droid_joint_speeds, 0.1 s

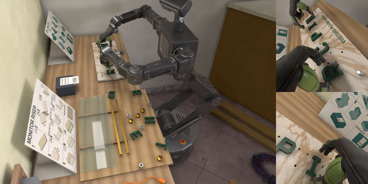R joints 87 85 -88 116 68 -59 38, 452 -383 63, -1 1 -100, 100 -1 -1, 67, tips 15 6 125, 24 87 125, 6 88 125, -10 40 66, -22 39 60. L joints 87 15 -89 84 103 -56 -26, 461 -90 55, -1 -1 -100, -1 100 0, 50, tips 15 -14 124, 24 -79 125, 7 -79 125, -10 -40 65, -22 -41 58. Torso joints 327. Base. Camera 569 1260 984, -18 -74 -65, -98 22 1

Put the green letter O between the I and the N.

[0.00, 0.00, 0.00, 0.00, 0.00, 0.00, 0.00, 0.31, 0.000, 0.000, 0.000, 0.000, 0.000, 0.000, 0.000, 0.000, 0.000, 0.000, 0.000, 0.000, 0.000, 0.000, 0.000, 0.02, 0.01, 0.01, 0.01, 0.01, -0.02, 0.01, 0.48, 0.000, 0.000, 0.000, 0.000, 0.000, 0.000, 0.000, 0.000, 0.000, 0.000, 0.000, 0.000, 0.000, 0.000, 0.000, 0.000, 0.000, 0.000, 0.00]
